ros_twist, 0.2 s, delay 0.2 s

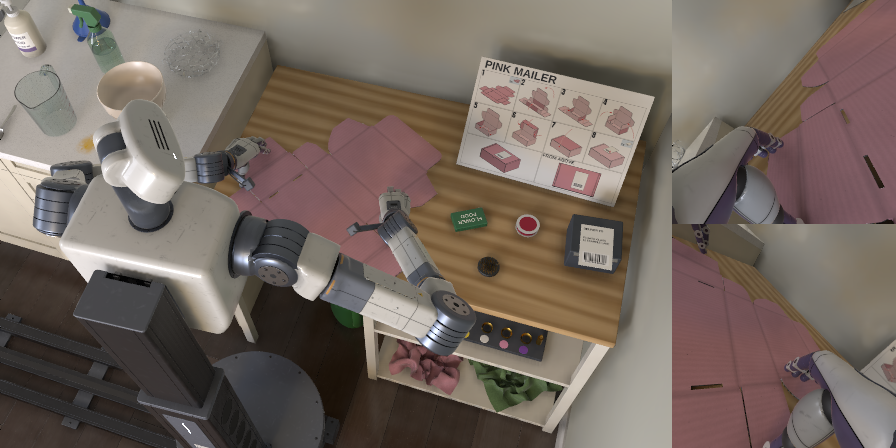R 456 -329 823, 19 6 -98, 94 27 20, 96, tips 16 -13 123, 21 106 124, 4 106 125, -13 107 122, -28 104 102. L 540 65 824, 24 3 -97, -92 32 -21, 96, tips 15 13 122, 21 -106 124, 4 -106 125, -13 -107 122, -28 -104 102. Base. Camera -503 -559 2399, 49 19 -85, 26 -96 -7

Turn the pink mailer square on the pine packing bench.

right_twist: {linear: {x: -0.004, y: -0.055, z: 0.000}, angular: {x: 0.00, y: 0.00, z: 0.00}}
right_gripper: {position: 0.096}
right_thumb: {thumb_x: 0.000, thumb_y: 0.000, thumb_z: 0.000}
right_index: {index_x: 0.000, index_y: 0.000, index_z: 0.000}
right_middle: {middle_x: 0.000, middle_y: 0.000, middle_z: 0.000}
right_ring: {ring_x: 0.000, ring_y: 0.000, ring_z: 0.000}
right_little: {little_x: 0.000, little_y: 0.000, little_z: 0.000}
left_twist: {linear: {x: -0.162, y: -0.046, z: 0.001}, angular: {x: -0.07, y: 0.02, z: -0.10}}
left_gripper: {position: 0.096}
left_thumb: {thumb_x: -0.005, thumb_y: -0.007, thumb_z: 0.001}
left_index: {index_x: 0.000, index_y: 0.000, index_z: 0.000}
left_middle: {middle_x: 0.000, middle_y: 0.000, middle_z: 0.000}
left_ring: {ring_x: 0.000, ring_y: 0.000, ring_z: 0.000}
left_little: {little_x: 0.000, little_y: 0.000, little_z: 0.000}
cmd_vel: {linear: {x: 0.000, y: 0.000}, angular: {z: 0.00}}
